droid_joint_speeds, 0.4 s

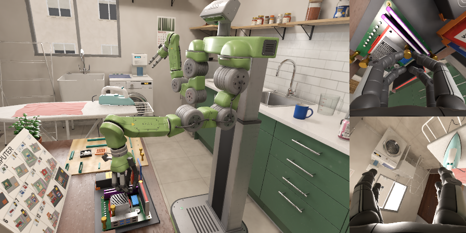R joints 72 -6 96 76 116 152 -3, 223 -631 1237, 24 -75 -62, 74 56 -39, 126, tips 18 -74 147, 18 74 147, -18 74 147, -18 -74 147. L joints 9 8 74 15 44 -135 88, 536 296 839, -17 7 -98, -66 -75 6, 14, tips 19 14 147, 18 -16 146, -18 -10 145, -18 10 145. Torso joints 651. Base. Camera 578 986 1381, -28 -90 -34, -96 29 4

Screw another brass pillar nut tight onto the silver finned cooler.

[0.00, 0.00, 0.00, 0.00, 0.00, 0.00, 0.00, 0.00, 0.000, 0.000, 0.000, 0.000, 0.000, 0.000, 0.000, 0.000, 0.000, 0.000, 0.000, 0.000, -0.07, -0.20, -0.23, 0.68, -0.23, 0.08, -2.16, 1.00, 0.000, -0.009, -0.004, 0.000, 0.008, -0.006, 0.000, 0.008, -0.003, 0.000, -0.008, -0.003, 0.000, 0.000, 0.000, 0.000]
